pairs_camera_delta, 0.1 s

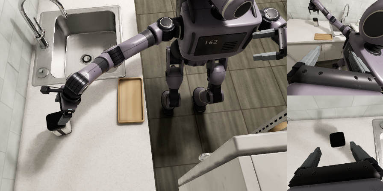R -337 63 920, -53 50 69, -28 -86 42, 94. L 429 -188 863, -87 5 49, 19 -89 42, 94. Camera 1063, -2 -43 -90

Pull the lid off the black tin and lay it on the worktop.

R: position x=-6 y=+5 z=+12 rotation rx=-0.3 ry=-1.0 rz=+0.5 | L: position x=+0 y=+0 z=+0
